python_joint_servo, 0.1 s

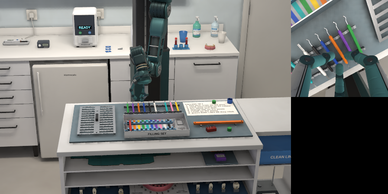R joints 40 12 123 29 -107 135, 383 -212 88, -2 -13 -99, -95 -30 6, 25, tips 0 -21 152, 18 11 153, -17 10 152. Torso joints 715. Base. Camera 2624 -856 1139, -87 26 -41, 29 96 0
arm.servo_j([0.702, 0.216, 2.151, 0.500, -1.872, 2.359])
arm.gripper.move(0.025)
arm.move_thumb(0.000, -0.021, 0.152)
arm.move_index(0.018, 0.011, 0.153)
arm.move_middle(-0.017, 0.010, 0.152)
torso.move(0.715)
base.move(0.000, 0.000, 0.000)

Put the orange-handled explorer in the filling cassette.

arm.servo_j([0.704, 0.219, 2.145, 0.499, -1.874, 2.368])
arm.move_index(0.018, 0.010, 0.153)
